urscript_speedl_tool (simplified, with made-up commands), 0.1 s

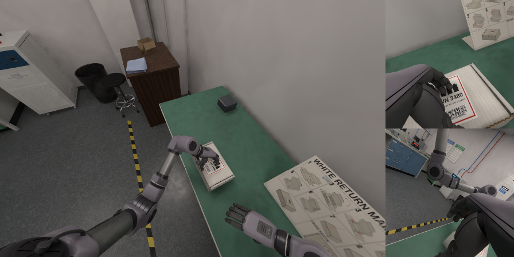R 175 625 -12, -29 94 18, -81 -34 48, 74, tips 16 3 125, 25 91 126, 5 92 125, -15 91 122, -37 91 109. L 92 698 247, 7 94 -33, -89 -9 -45, 73, tips 15 -3 124, 24 -90 125, 5 -91 125, -15 -97 121, -37 -88 109. Base. Camera 1649, 0 81 58, 100 0 0

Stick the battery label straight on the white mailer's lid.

right: speedl(in_tool([0.000, 0.000, 0.000, 0.00, 0.00, 0.00]), a=5)
right: rq_move(60)
right: set_thumb([0.000, 0.000, 0.000])
right: set_index([0.000, 0.000, 0.000])
right: set_middle([0.000, 0.000, 0.000])
right: set_ring([0.000, 0.000, 0.000])
right: set_little([0.000, 0.000, 0.000])
left: speedl(in_tool([-0.002, 0.065, 0.007, 0.00, 0.00, 0.00]), a=5)
left: rq_move(61)
left: set_thumb([0.000, 0.000, 0.000])
left: set_index([0.000, 0.000, 0.000])
left: set_middle([0.000, 0.000, 0.000])
left: set_ring([0.002, 0.010, 0.000])
left: set_little([0.000, 0.000, 0.000])
set_base([0.000, 0.000, 0.00])
